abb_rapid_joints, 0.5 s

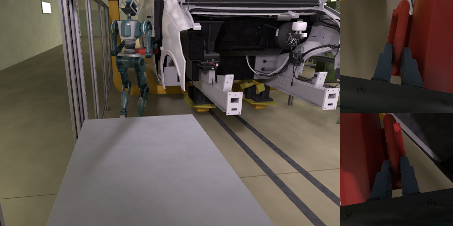R joints -7 3 -13 135 0 -87 17, 406 -152 107, 64 13 -76, 0 -99 -17, 14. L joints -7 3 -13 135 0 -87 17, 407 151 105, 63 -13 -76, -1 -99 16, 14. Torso joints 483. Base. Camera -3141 -1738 518, 89 34 -32, 36 -93 0
T_ROB_R: MoveAbsJ [-7.3,3.4,-13.3,135.4,-0.1,-86.9,17.4], vmax, fine, tool0;
T_ROB_R: g_MoveTo 13.7;
T_ROB_L: MoveAbsJ [-7.0,3.4,-13.4,134.9,0.1,-87.0,17.1], vmax, fine, tool0;
T_ROB_L: g_MoveTo 13.7;
Set_torso [483.3];
Set_base [0.0,0.0,0.0];

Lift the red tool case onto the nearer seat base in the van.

T_ROB_R: MoveAbsJ [-7.5,3.4,-13.4,136.3,-0.1,-87.3,17.5], vmax, fine, tool0;
T_ROB_R: g_MoveTo 0.0;
T_ROB_L: MoveAbsJ [-7.2,3.4,-13.5,136.1,-0.2,-87.7,17.3], vmax, fine, tool0;
T_ROB_L: g_MoveTo 0.0;
Set_torso [484.5];
Set_base [53.9,14.6,-14.7];
